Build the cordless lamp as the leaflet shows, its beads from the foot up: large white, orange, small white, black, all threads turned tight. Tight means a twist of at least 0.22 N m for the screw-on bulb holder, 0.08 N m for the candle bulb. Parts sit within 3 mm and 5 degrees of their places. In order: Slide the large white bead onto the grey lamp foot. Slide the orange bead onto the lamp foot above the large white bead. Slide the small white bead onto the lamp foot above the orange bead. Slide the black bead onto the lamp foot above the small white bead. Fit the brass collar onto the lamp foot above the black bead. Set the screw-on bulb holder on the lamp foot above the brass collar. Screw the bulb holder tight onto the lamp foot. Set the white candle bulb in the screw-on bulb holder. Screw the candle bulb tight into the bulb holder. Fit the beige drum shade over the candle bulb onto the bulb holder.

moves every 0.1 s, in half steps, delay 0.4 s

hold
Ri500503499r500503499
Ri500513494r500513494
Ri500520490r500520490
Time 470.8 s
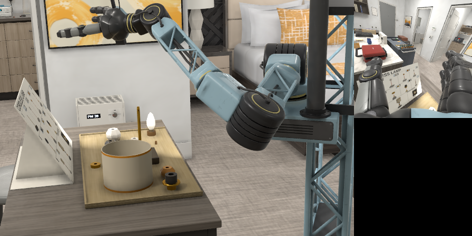C516 R423548699411507545544488589152t500408676i530590678m500590678r470590678e546597585

Ri500528483r500528483
Ri500522485r500522485
Ri500512491r500512491
Ri500506494r500506494
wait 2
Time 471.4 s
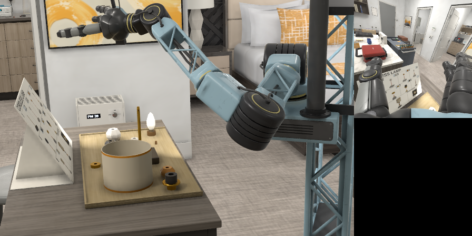C516 R423548699411507545544488589152t500407676i530615665m500590678r470615665e546597585

R501500504t500504500m500497500
R503500508t500507500m500493500
R506500517t500510500m500490500
R510500530t500510500m500490500
R513500535t500510499m500490499
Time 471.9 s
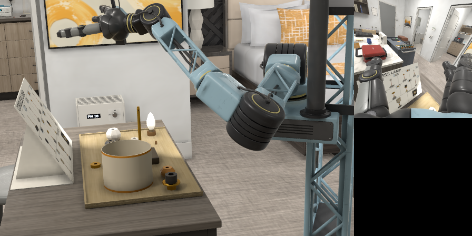C516 R423548699411507545544488589152t500407676i530619662m500590678r470619662e546597585

R511500537t500508499m500490499
R511500528t500507499m500489499
R507500521t500506500m500489500
Rt500507500m500489500
Rt500507500m500489500
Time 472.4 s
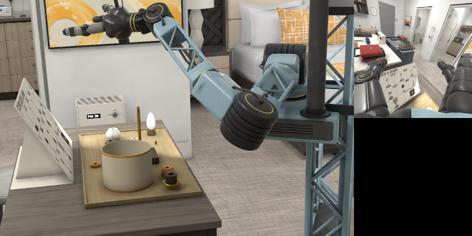C516 R425548706411507545544488589129t500422676i530619662m500575678r470619662e542597587

Rt500508500m500489500
Rt500509500m500489500
Rt500509500m500489500
Rt500509500m500495500
Rt500509500m500496500
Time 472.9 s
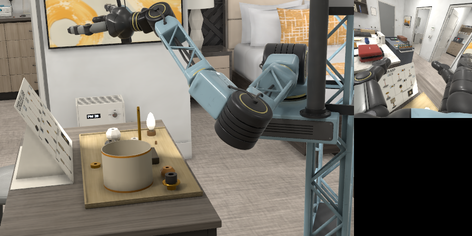C516 R426548709411507545544488589106t500430676i530619662m500560678r470619662e538597588

Rt500509500
R500500503499500501500t500509500
R500502506496500501500t500499500m500497500
R499502510493502501500t500505500i500503497m500488499r500503497
R499502513492502503500t500502500i500506495m500499500r500506495
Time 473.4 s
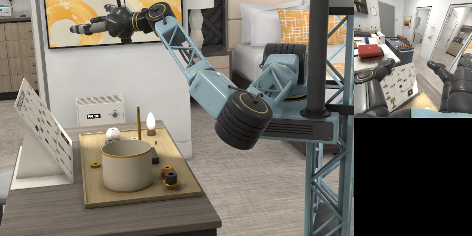C516 R426548709411507545544488589081t500443676i530619662m500547678r470619662e538597588

R497504514490502504500t500505500
R497506517486502506500t500504500i500505496r500505496
R497508520484504507500t500503500i500503497r500503497e490488504
R499508524482504507500e486488506
R497510525480504509500e486484506
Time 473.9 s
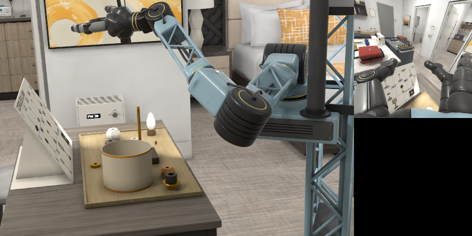C516 R426548711411507546545493589068t500449676i530620661m500541677r470620661e538595588

R497510528479506510500e489482503
R499514530476506510500e487478504
R496514533472506511500e484474504
R497514537470508513500e482470507
R499516538469508514500
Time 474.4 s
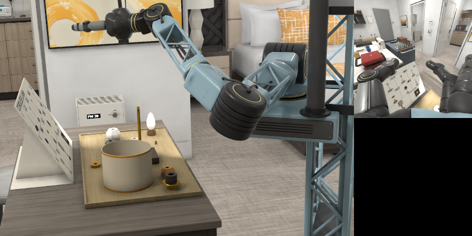C516 R425551717412509547548511587069t500452676i530625657m500545678r470625657e535591589

R499518538468508516500e480468511
R499520541466508517500e479466513
R499522544463510517500e479468510
R499524544462512519500e480466511
R502522544460512520500e480460514
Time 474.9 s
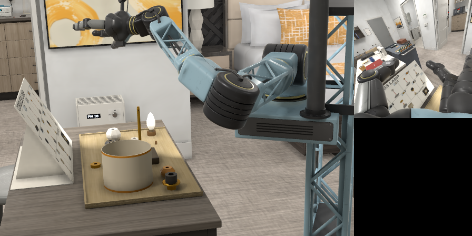C516 R424555725414511550550538578069t500452676i530625657m500545678r470625657e531585591

R502526544459512521500e480460514
R502526547456512521500e476452518
R503530548455514523500e477450520
R504532547455516523500e480452520
R506532545453516524500e479454521
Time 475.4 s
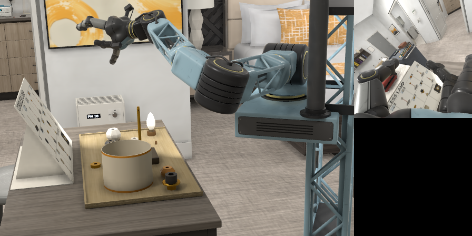C516 R424560737417514554547569555069t500452676i530625657m500545678r470625657e526576594

R506532545452516526500e477448526
R507534547452518528500e479446527
R507534544451518530500e480448526
R510536541449520529500e482448527
R510538541448520530500e482446530
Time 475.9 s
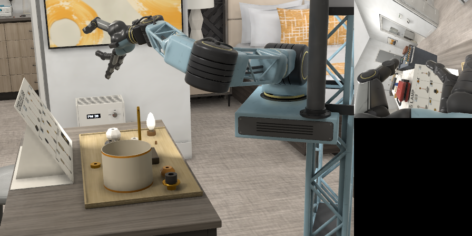C516 R425568749420519557533593515069t500452676i530625657m500545678r470625657e520565599

R511538540449522531500e483444534
R513538538448522533500e483444534
R511538534448522533500e485442535
R513540532448524533500e487442538
R511540531446524534500e487442538
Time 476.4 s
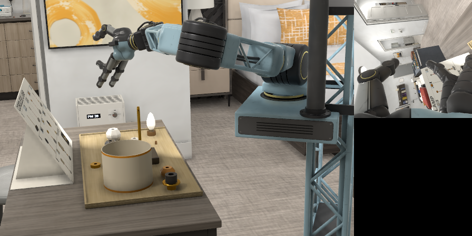C516 R427577759424523560508596473069t500452676i530625657m500545678r470625657e514552606

R513538527446526534500e489442542
R513538527446526534500e490440541
R514538523448526536500e493440544
R513538521446528537500e495442545
R513536516446528537500e497442545
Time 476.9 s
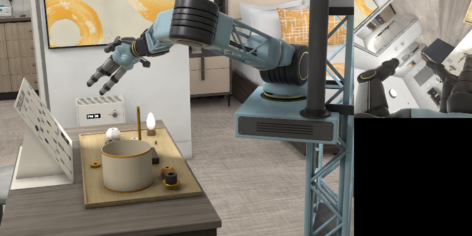C516 R431588769428530563467566432069t500452676i530625657m500545678r470625657e510539615

R513534513446528537500e499442547
R511534511448530536500e500442548
R510532510449530537500e502444549
R510532504449530537500e504446549
R511530503449530537500e507446549
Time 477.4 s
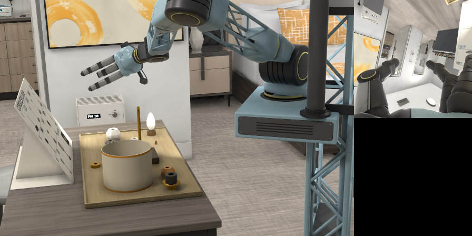C516 R434598774433536564435513425069t500452676i530625657m500545678r470625657e507525626

R508526500451530536500e507446549
R508524500451532536500e510448549
R507522496451532536500e512450548
R507522493452532534500e513452549
R506518491453530533500e516454549
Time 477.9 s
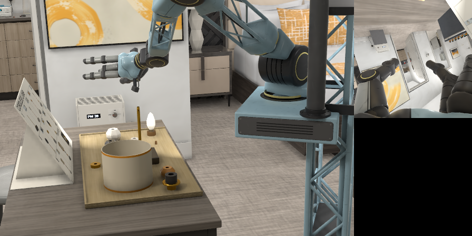C516 R437606775436543564423458452069t500452676i530625657m500545678r470625657e508513638

R506516491453530533500e517456548
R504514490453530533500e519458547
R503512489456530533500
R503510486458530531500
R501508484458530528500e521460544
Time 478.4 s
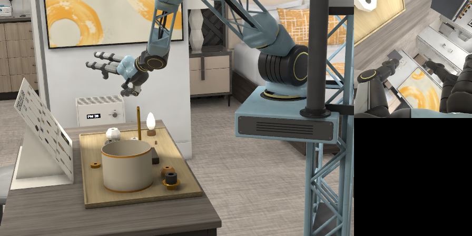C516 R438612774439549562433426493069t500452676i530625657m500545678r470625657e510501650

R501506484459530527500e521466538
R500504483461528528500e521468538
R500502483462528527500e524468541
R500498483463528526500e524468538
R497498483465526524500e526470537
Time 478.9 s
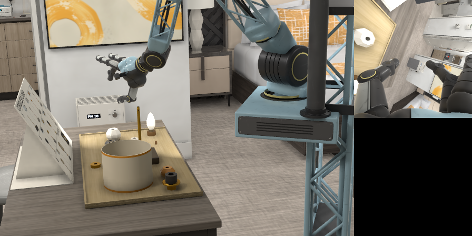C516 R439615771440555558466417544069t500452676i530625657m500545678r470625657e515491661

R499496484465524524500e524474535
R499496484466524523500
R500494483468524521500
R499494482469522520500
R499492484470520519500e523480525
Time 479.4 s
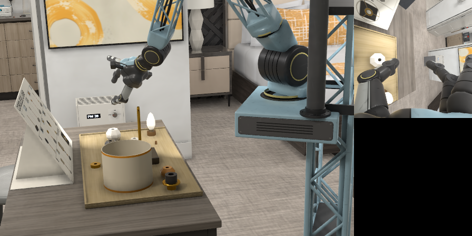C516 R439615766440559554500433574069t500452676i530625657m500545678r470625657e521484670

R499492487473520519500e520484520
R497494483476520516500e520486520
R497492486477518514500e521484521
R499490487477516514500e520486520
R497490489479514513500e518486518
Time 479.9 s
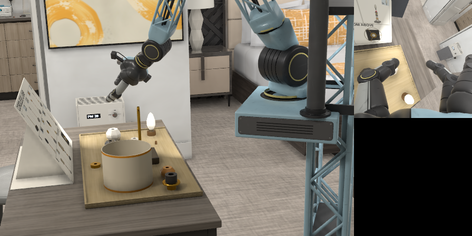C516 R438614763439562550525456586069t500452676i530625657m500545678r470625657e527478678

R499492490480514511500
R499492490482512510500
R499494490484512510500
R499492493487510507500
R500494492489508506500
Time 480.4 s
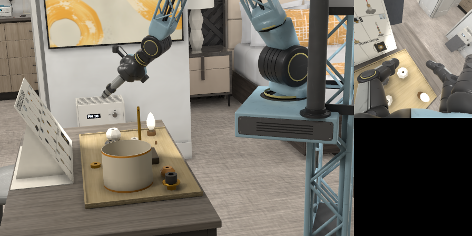C516 R438612759438563546545480587069t500452676i530625657m500545678r470625657e532474682

R500494494490506507500
R500496497492506506500
R499498496494504503500
R499498496496502501500
Re501500496
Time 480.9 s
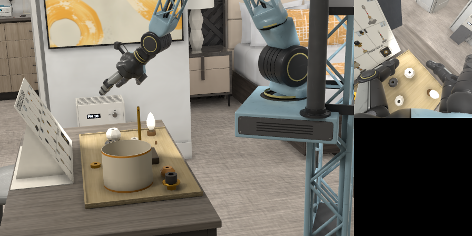C516 R437610756437564544554495584069t500452676i530625657m500545678r470625657e535472686

hold
hold
hold
hold
R500504500
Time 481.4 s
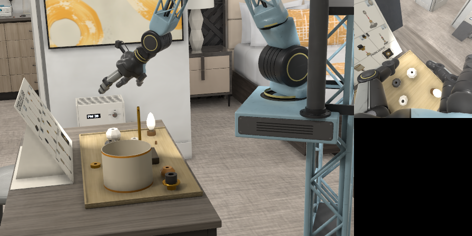C516 R437610756437565543556500583069t500452676i530625657m500545678r470625657e537471687

R500510500
R500522500497502497500
R500536500494502494500
R499554501493500490500
R500568503493498487500
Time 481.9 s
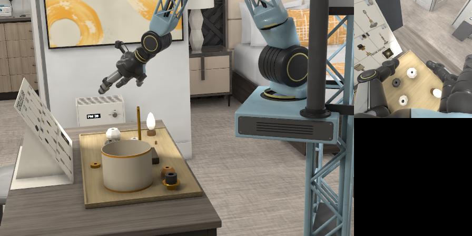C516 R437610755437565543556500583069t500452676i530625657m500545678r470625657e536472686

R500572500493500487500
R500568500491500489500
R500554500493500490500
R500540503493500493500
R501522499
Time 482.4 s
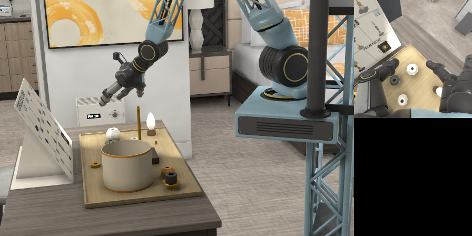C516 R437623756442571540556500583069t500452676i530625657m500545678r470625657e528475689

R501510499
R501502501499500499500
hold
R500500500
hold
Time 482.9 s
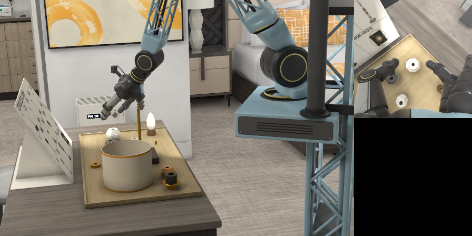C516 R437634756447576537557500582069t500452676i530625657m500545678r470625657e518481694

hold
hold
R501504501
R499508501
R497520503
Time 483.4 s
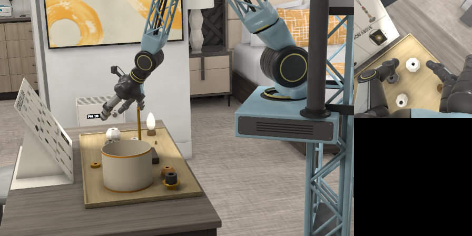C516 R437634755447577536557500582069t500452676i530625657m500545678r470625657e518481695

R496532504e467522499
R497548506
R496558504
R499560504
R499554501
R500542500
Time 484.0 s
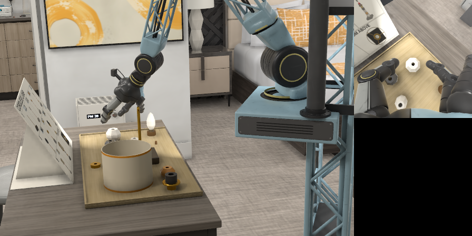C516 R437638756447577536557500582069t500452676i530625657m500545678r470625657e514483695

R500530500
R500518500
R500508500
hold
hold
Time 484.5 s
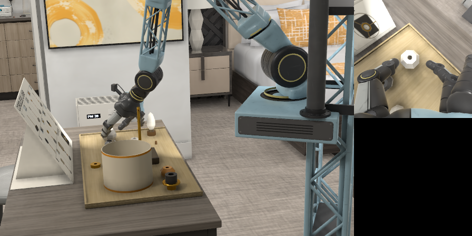C516 R436652757447577536557500582069t500452676i530625657m500545678r470625657e502493697

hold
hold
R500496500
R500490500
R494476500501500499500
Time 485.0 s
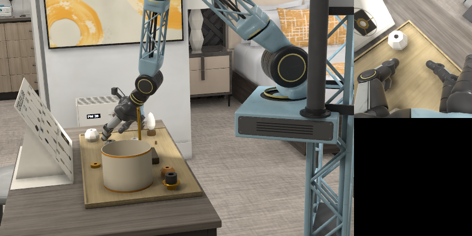C516 R436655757447577536557500582069t500452676i530625657m500545678r470625657e500494698

R483460500503502497500
R465446499503502497500
R449438500504502499500
R439438502504502499500
R441446500
R458476500503500497500
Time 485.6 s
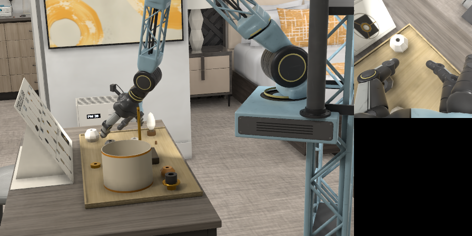C516 R434650757448577537557499582069t500452676i530625657m500545678r470625657e503492696

R479506502
R492518500503500500500
R497510500
R500504500
hold
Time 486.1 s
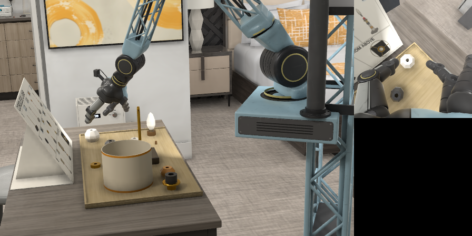C516 R421637757449577539558496582069t500452676i530625657m500545678r470625657e508489688

hold
hold
R501500501500500497500
R499502501499498496500
R492512500497492494500
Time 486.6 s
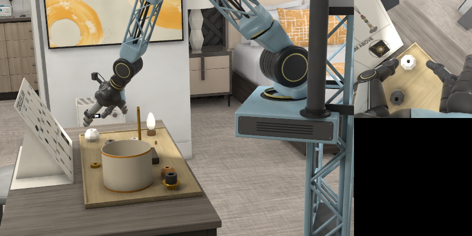C516 R420640757450576540558495582069t500452676i530625657m500545678r470625657e505491687

R484526501494486492500
R480540500493482487500e481510571
R480544500491478486500e482512584
R486540500491478486500
R494532503491482489500
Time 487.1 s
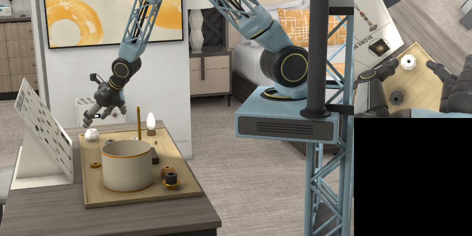C516 R419641757451578538555494584069t500452676i530625657m500545678r470625657e505491689

R499526501493488493500
R499522499496494496500
R501516499
R501508499
R501502501
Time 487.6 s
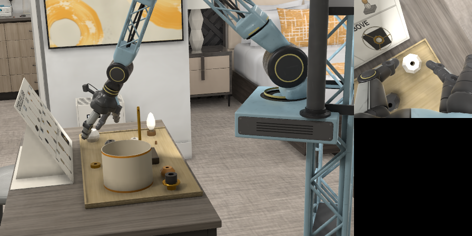C516 R416652757455586525540494592069t500452676i530625657m500545678r470625657e500494707

hold
hold
hold
Rt500503500m500497501
Rt500505500m500495501
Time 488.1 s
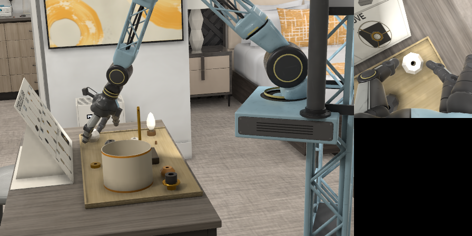C516 R416654757456587524538494592069t500452676i530625657m500545678r470625657e499496712

Rt500505500m500495500
Rt500505500m500495500
Rt500505500m500494500
Rt500505500m500495500
Rt500505500m500495500
Rt500506500m500499500
Rt500502499m500497499
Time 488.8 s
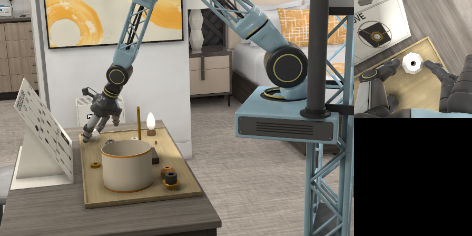C516 R416654757456587523538495592061t500456676i530625657m500540678r470625657e499496712

Rt500504499i500497503m500492498r500497503
Rt500507498i500493506m500487497r500493506
Rt500508498i500493506m500487497r500493506
Rt500508498i500492506m500487497r500492506
Ri500492506r500492506
Ri500492506r500492506
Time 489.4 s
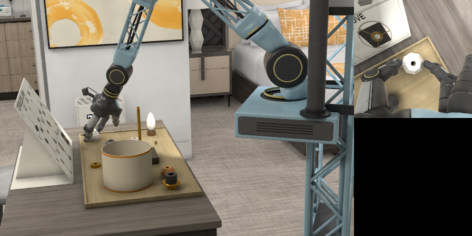C516 R416655757456587523538495592051t500461676i530624658m500535678r470624658e499496712

Ri500492505r500492505
Ri500492505r500492505
R500498500i500492505r500492505
R500492500i500492505r500492505e500492503
R500482500i500492504r500492504e500482503
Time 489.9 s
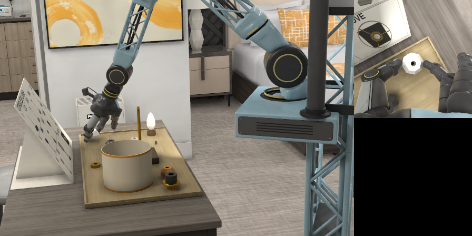C516 R416655757456587523538495592050t500462676i530612667m500535678r470612667e499496712

R500470500e500472503
R501462499e500464500
R500454500i500496501r500496501e503456500
R500448500e506452500
R500446500e507450501
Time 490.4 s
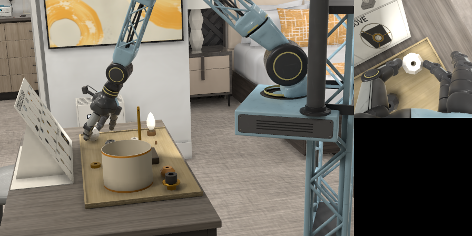C516 R416652757456587524538495592050t500462676i530599675m500535678r470599675e499494712

R501448499e506452500
R503458500e500456500
R501460501e497458500
R500454500e500454500
R500452500e500454500
